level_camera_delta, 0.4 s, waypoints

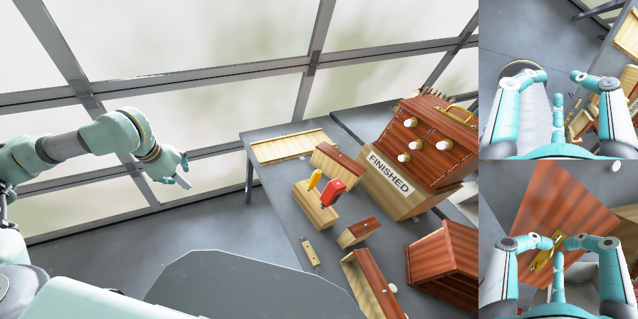R 644 505 156, 0 100 0, 39 0 92, 20, tips 0 -18 132, 15 9 132, -15 9 132. L -174 461 352, 20 95 24, 30 -29 91, 43, tips 0 30 147, 26 -15 147, -26 -15 147. Base. Head 13 47. Camera 1511, 0 73 68, 100 0 0

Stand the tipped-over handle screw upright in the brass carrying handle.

R499504500500499500501t500500500i500500500m500500500 L500500500500500500499t500500500i500500500m500500500 B500500500
